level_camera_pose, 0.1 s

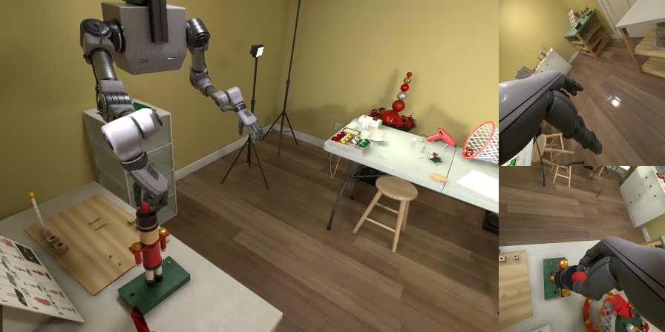R -249 541 661, -34 94 -6, 93 34 16, 20, tips 14 30 124, 22 63 125, 5 65 125, -12 42 57, -27 39 52. L 41 659 1387, 15 99 1, -64 9 76, 96, tips 15 12 123, 26 -105 124, 5 -106 125, -16 -106 122, -40 -102 103. Base. Camera 898, 4 51 86, 100 -7 0
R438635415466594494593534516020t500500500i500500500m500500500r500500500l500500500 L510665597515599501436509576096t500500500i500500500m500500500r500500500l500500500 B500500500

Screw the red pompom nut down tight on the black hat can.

R438636415468594511589534470005t503528489i499488496m500485494l500500499
